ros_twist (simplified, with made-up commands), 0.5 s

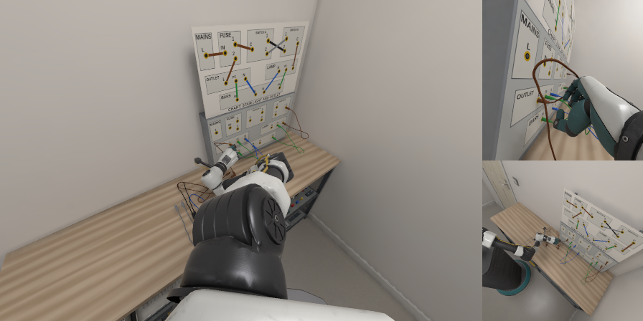R 124 -750 178, -4 -83 -55, -55 -44 71, 11, tips 18 28 107, 17 66 108, 6 43 74, -10 40 67, -21 39 60. Base. Head -84 43. Camera -3 -90 749, 8 -73 -68, -99 -10 0

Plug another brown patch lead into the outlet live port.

twist: {linear: {x: -0.003, y: 0.004, z: -0.002}, angular: {x: 0.00, y: 0.00, z: 0.00}}
gripper: {position: 0.011}
thumb: {thumb_x: 0.000, thumb_y: 0.000, thumb_z: 0.000}
index: {index_x: 0.000, index_y: 0.000, index_z: 0.000}
middle: {middle_x: 0.000, middle_y: 0.000, middle_z: 0.000}
ring: {ring_x: 0.000, ring_y: 0.000, ring_z: 0.000}
little: {little_x: 0.000, little_y: 0.000, little_z: 0.000}
cmd_vel: {linear: {x: 0.000, y: 0.000}, angular: {z: 0.000}}
head: {pan: 0.00, tilt: 0.00}
